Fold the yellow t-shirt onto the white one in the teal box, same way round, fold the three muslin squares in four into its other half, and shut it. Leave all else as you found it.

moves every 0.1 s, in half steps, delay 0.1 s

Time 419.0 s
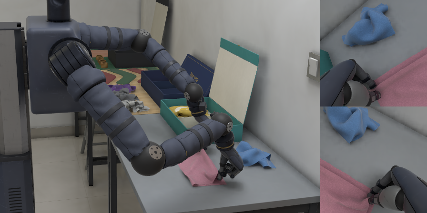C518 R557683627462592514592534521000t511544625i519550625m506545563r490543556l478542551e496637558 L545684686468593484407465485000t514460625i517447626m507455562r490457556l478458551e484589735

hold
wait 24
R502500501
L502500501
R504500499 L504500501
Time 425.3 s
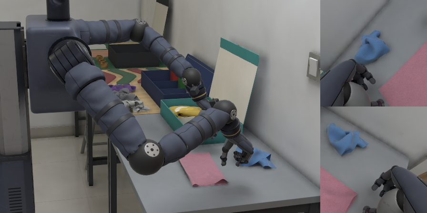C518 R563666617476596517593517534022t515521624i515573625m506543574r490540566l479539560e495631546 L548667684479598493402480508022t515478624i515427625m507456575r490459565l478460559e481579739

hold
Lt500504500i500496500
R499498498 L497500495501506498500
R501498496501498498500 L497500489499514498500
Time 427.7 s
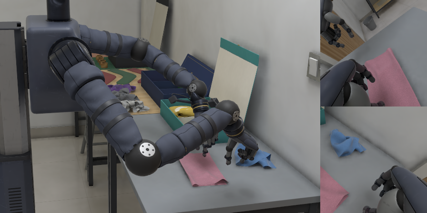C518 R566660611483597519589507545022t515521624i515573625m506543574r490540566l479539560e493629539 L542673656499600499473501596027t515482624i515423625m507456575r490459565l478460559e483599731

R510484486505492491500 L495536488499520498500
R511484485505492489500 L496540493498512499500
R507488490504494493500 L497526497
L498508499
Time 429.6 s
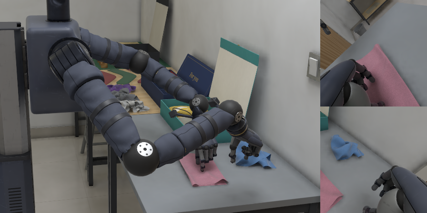C518 R568657608488597521587500550022t515521624i515573625m506543574r490540566l479539560e492627537 L541685654501600499483501598028t516483624i515423625m507456575r490459565l478460559e483608725

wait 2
L500508500
L500510500
Lt500498500i500501500
L499508502t500492499i501507499m500500498r500500499
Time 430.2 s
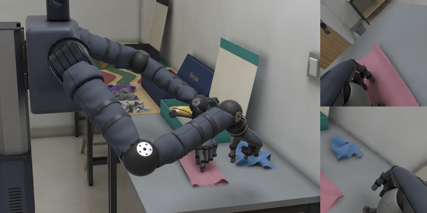C518 R568657608488597521587500550022t515521624i515573625m506543574r490540566l479539560e492627537 L541685654501600499482501598028t515483624i515423625m507456575r490459565l478460559e483608725

Lt500486498i501512498m500500497r500500497l501500497
Lt501485498i502513498m500500497
L498508499t501487498i501510499m500500497r500500497
L498508499t501491498i500507499m500500497r500500497l500500498
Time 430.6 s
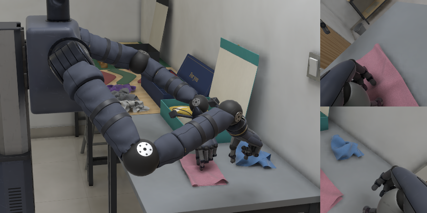C518 R568657608488597521587500550022t515521624i515573625m506543574r490540566l479539560e492627537 L542686655501600499483501598009t515471622i517436623m507456571r490459563l479460556e483608725

Lt501495500i500503500m500500497l500500498
L498508499t500500501i500500501m500500497r500500497l500499498
Lt500502501i500498501m500500497l500499498
L499510502t500502501i499498501m500500497r500499498
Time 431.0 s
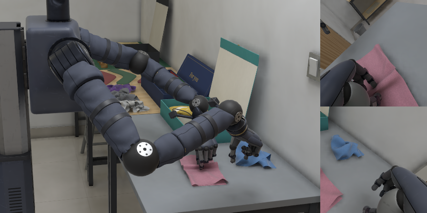C518 R568657608488597521587500550022t515521624i515573625m506543574r490540566l479539560e492627537 L542686654501600499483501598003t516466622i517440623m507456567r490459559l479460554e483609725

Lt500503501i499497501m500500499r500499500
Lt499505502i499495502m500500502r500500502l500500502
Lt499508502i499493502m499500507r500501506l501503503
Lt499509502i499492502r500500505l500502505
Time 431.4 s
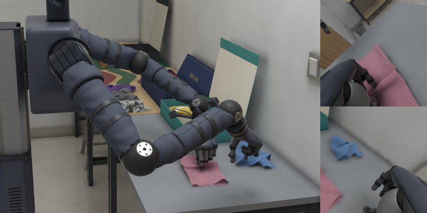C518 R568657608488597521587500550022t515521624i515573625m506543574r490540566l479539560e492627537 L542686654501600499483502598005t516467623i516438624m507456567r490459560l478460554e483609725

L498510501t499509501i499492501m500500505r500500504
Lt500509502i499492501l500499503
Lt500509502m500500502r500500502
L499510504i499495501
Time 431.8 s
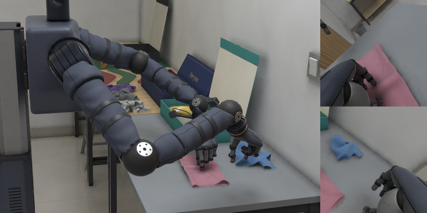C518 R568657608488597521587500550022t515521624i515573625m506543574r490540566l479539560e492627537 L542685654501600498483502598013t515472624i515432625m507457573r490459565l478461559e483609725

Lt501500500i500501500
Lt501493499i501508499m500500498r500500499l500500499
Lt501487497i501514497m500500497r500500497l501500497
Lt501486497i502514497m500500497
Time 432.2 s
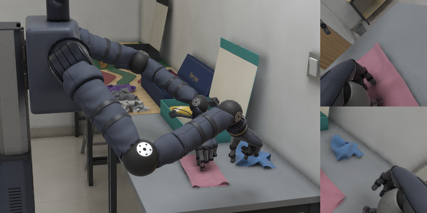C518 R568657608488597521587500550022t515521624i515573625m506543574r490540566l479539560e492627537 L542685654501600499483501598010t515470624i516434625m506457573r490459565l478461559e483609725

Lt501489497i501510497m500500497r500500497l501499497
Lm500500497r500500497
Lt500496499i500504499m500500497l500500498
L498508501t501496499i501504499m500500497r500500497l500500498
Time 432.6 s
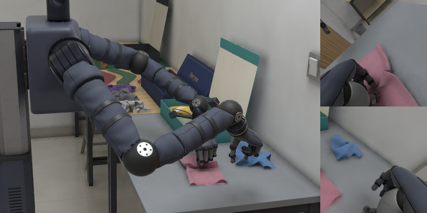C518 R568657608488597521587500550022t515521624i515573625m506543574r490540566l479539560e492627537 L542686654501600499483502598000t516460621i516444622m506457569r490459561l479460555e483609725

Lt501495499i501505499m500500497l500500498
L498510501i501506499m500500497r500499497l500499498
Lt501494499m500500497l500499498
Li501506498m500499498r499499498
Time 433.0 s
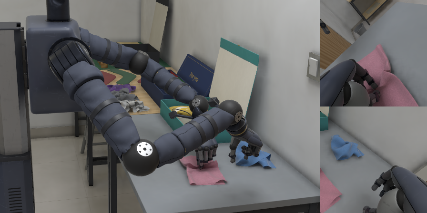C518 R568657608488597521587500550022t515521624i515573625m506543574r490540566l479539560e492627537 L542686654501600498482502598000t516460622i517444623m507456565r490459558l479459553e483609725

Lt501492498i501507498m500499498l500499499
Lr500499499l500499499
L498510501m500499499
Lt501492497i501508497r500499499
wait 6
L499508502
L499506502
L499504502
L499502502
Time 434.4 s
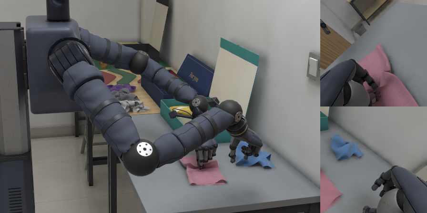C518 R568657608488597521587500550022t515521624i515573625m506543574r490540566l479539560e492627537 L542686654501600499483502598000t516460622i516444624m507455563r490457556l478458551e483609725

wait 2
L498500499
hold
L500500500
L500498500
hold
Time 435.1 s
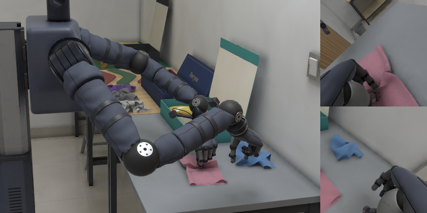C518 R568657608488597521587500550022t515521624i515573625m506543574r490540566l479539560e492627537 L541686654501600499483501598000t516460622i516444624m507455563r490457556l478458551e483609725

hold
hold
L500494500
L500486500
L501478502
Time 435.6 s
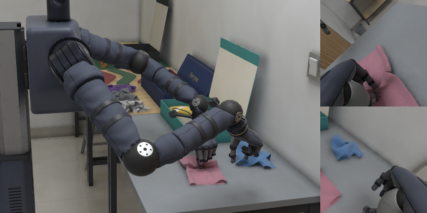C518 R568657608488597521587500550022t515521624i515573625m506543574r490540566l479539560e492627537 L541685654501600499483501598000t516460622i516444624m507455563r490457556l478458551e483608726

L501474502
L501470502
L500470500
L500470500
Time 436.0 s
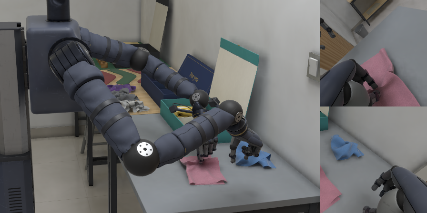C518 R568657608488597521587500550022t515521624i515573625m506543574r490540566l479539560e492627537 L542679655501600499483501598000t516460622i516444624m507455563r490457556l478458551e483605728

L500470500
L500470500
L499470502e504478507
Re502494494 L499470502e504478507
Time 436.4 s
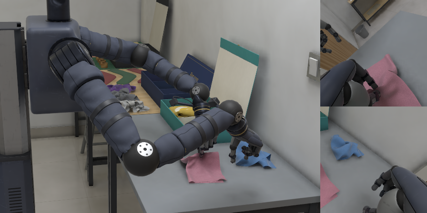C518 R568657608488597521587500550022t515521624i515573625m506543574r490540566l479539560e492627537 L542673654501600499483501598000t516460622i516444624m507455563r490457556l478458551e484601730

L499472502e502482507
L498472501e500484508
L498472501e500486506
L499476502e501486504
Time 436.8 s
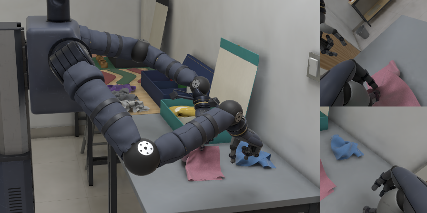C518 R568657608488597521587500550022t515521624i515573625m506543574r490540566l479539560e492626536 L541667655501600499483501598000t516460622i516444624m507455563r490457556l478458551e484597731

L499482502
L499492502
hold
hold
